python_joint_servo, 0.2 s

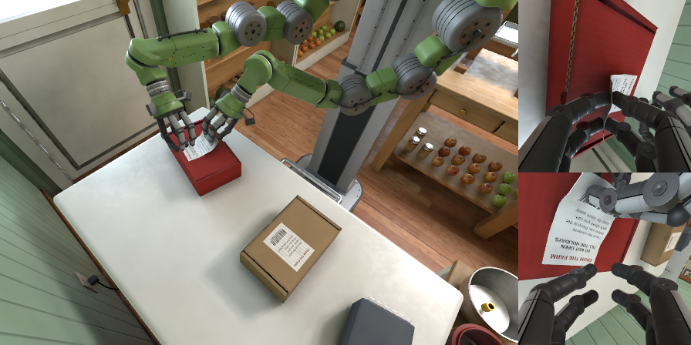R joints 19 45 42 5 81 -116 -74, 689 -231 1019, 17 66 -74, -16 76 64, 16, tips 18 -16 147, 18 16 147, -18 16 146, -18 -16 147. L joints -46 18 36 59 8 -90 -113, 593 -220 995, 63 -21 -74, 76 1 65, 0, tips 19 13 145, 18 0 144, -18 -6 146, -18 5 146. Torso joints 737. Base. Camera 959 266 1623, -47 -36 -81, -66 75 5
right.servo_j([0.335, 0.790, 0.734, 0.080, 1.416, -2.021, -1.284])
right.gripper.move(0.016)
right.move_thumb(0.018, -0.016, 0.147)
right.move_index(0.018, 0.016, 0.147)
right.move_middle(-0.018, 0.016, 0.146)
right.move_ring(-0.018, -0.016, 0.147)
left.servo_j([-0.803, 0.314, 0.637, 1.030, 0.137, -1.571, -1.969])
left.gripper.move(0.000)
left.move_thumb(0.019, 0.013, 0.145)
left.move_index(0.018, 0.000, 0.144)
left.move_middle(-0.018, -0.006, 0.146)
left.move_ring(-0.018, 0.005, 0.146)
torso.move(0.737)
base.move(0.000, 0.000, 0.000)

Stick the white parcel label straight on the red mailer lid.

right.servo_j([0.331, 0.759, 0.744, 0.086, 1.448, -2.001, -1.301])
right.move_index(0.018, 0.016, 0.146)
right.move_ring(-0.018, -0.016, 0.146)
left.servo_j([-0.811, 0.315, 0.634, 1.024, 0.125, -1.570, -1.907])
left.move_thumb(0.019, 0.009, 0.143)
left.move_index(0.018, 0.005, 0.141)
left.move_middle(-0.018, 0.005, 0.140)
left.move_ring(-0.018, -0.007, 0.140)
